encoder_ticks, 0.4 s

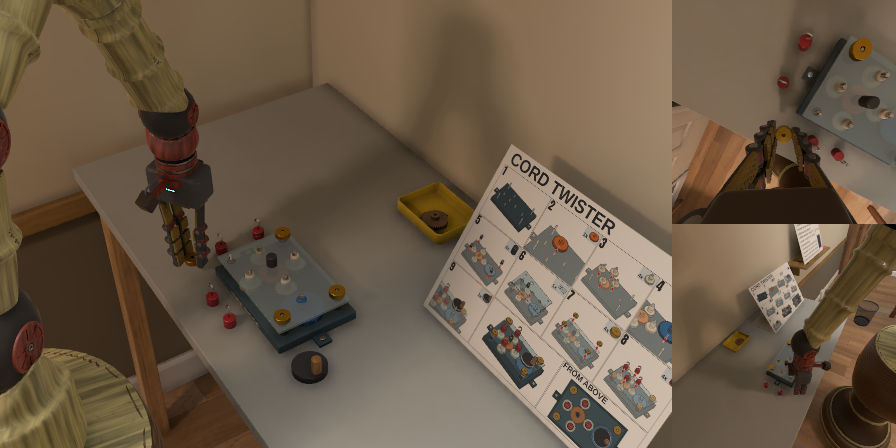R joints -44 12 40 100 -1 28 10, 379 341 62, 1 0 -100, 57 -82 0, 24. Torso joints 247. Base. Camera 42 -740 1034, 38 67 -64, 87 -50 -1
1543,2181,2499,3188,2042,2363,2166,24,247,0,0,2048

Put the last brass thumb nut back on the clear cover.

1562,2167,2484,3189,2050,2391,1942,0,247,0,0,2048
